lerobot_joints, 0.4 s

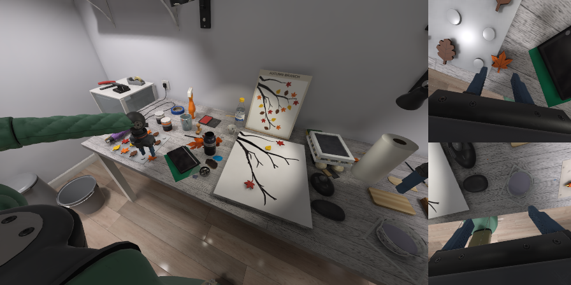R joints 125 83 -117 133 98 -93 49, 523 -423 1041, 0 0 -100, 0 -100 0, 110. L joints 69 89 -87 118 81 -74 39, 549 574 815, -1 0 -100, 16 -99 0, 49. Torso joints 629. Base. Head 21 41. Camera 136 31 1397, 71 27 -66, 35 -93 0
{"right_j1.pos": 125.2, "right_j2.pos": 82.8, "right_j3.pos": -117.4, "right_j4.pos": 132.7, "right_j5.pos": 97.8, "right_j6.pos": -92.6, "right_j7.pos": 49.2, "right_grip.pos": 100, "left_j1.pos": 68.8, "left_j2.pos": 89.3, "left_j3.pos": -86.6, "left_j4.pos": 118.1, "left_j5.pos": 81.4, "left_j6.pos": -74.4, "left_j7.pos": 39.4, "left_grip.pos": 44, "t1.pos": 629.2, "forward.pos": 0.0, "left.pos": 0.0, "turn_left.pos": 0.0, "pan.pos": 20.8, "tilt.pos": 40.7}

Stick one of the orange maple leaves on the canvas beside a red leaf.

{"right_j1.pos": 125.2, "right_j2.pos": 82.8, "right_j3.pos": -117.5, "right_j4.pos": 132.6, "right_j5.pos": 97.8, "right_j6.pos": -92.6, "right_j7.pos": 49.2, "right_grip.pos": 100, "left_j1.pos": 67.9, "left_j2.pos": 88.0, "left_j3.pos": -87.1, "left_j4.pos": 118.9, "left_j5.pos": 76.1, "left_j6.pos": -75.8, "left_j7.pos": 42.8, "left_grip.pos": 44, "t1.pos": 629.2, "forward.pos": 0.0, "left.pos": 0.0, "turn_left.pos": 0.0, "pan.pos": 20.7, "tilt.pos": 40.7}
